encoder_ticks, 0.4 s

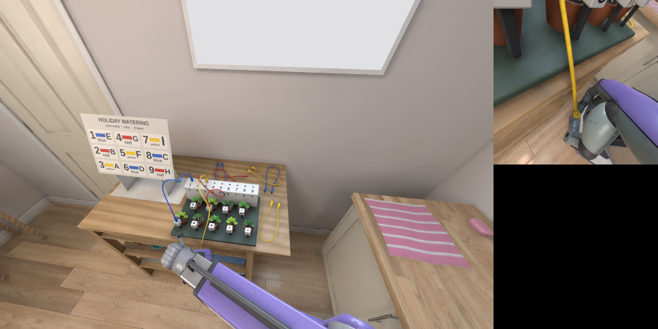R joints -78 74 56 -21 -86 143, 231 482 838, 0 29 -96, 52 -81 -25, 0, tips 18 35 103, 19 58 103, 7 36 85, -9 31 76, -18 32 69. Torso joints 700. Base. Head 18 43. Camera 33 199 1686, 70 23 -68, 31 -95 0
1165,2895,56,1807,1071,3670,0,18,35,103,19,58,103,7,36,85,-9,31,76,-18,32,69,700,0,0,2048,2257,2533

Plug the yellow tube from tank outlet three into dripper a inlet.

1162,2947,53,1808,1021,3654,0,19,49,96,22,46,95,7,33,78,-9,30,71,-16,31,62,700,0,0,2048,2257,2533
